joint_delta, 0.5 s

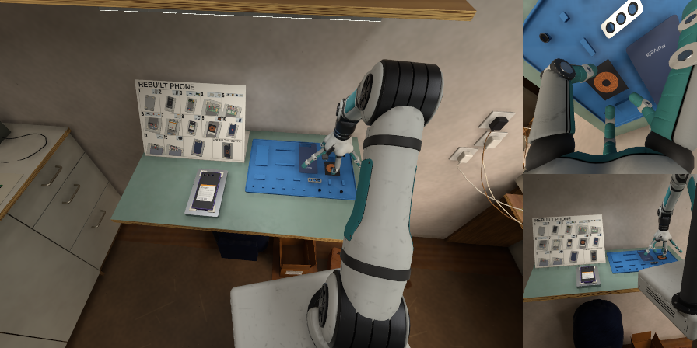R joints 21 45 92 0 43 -7, 604 -211 46, 0 0 -100, 97 -24 0, 70, tips 0 -43 147, 113 -37 129, 25 35 147, -25 35 147, -112 -36 130. Torso joints 818. Base. Camera 17 172 817, 60 -10 -80, -17 -99 0

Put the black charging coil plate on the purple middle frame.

R505510492494498511501t500501500i500500500m500500500r500500500l498499498 B500500500
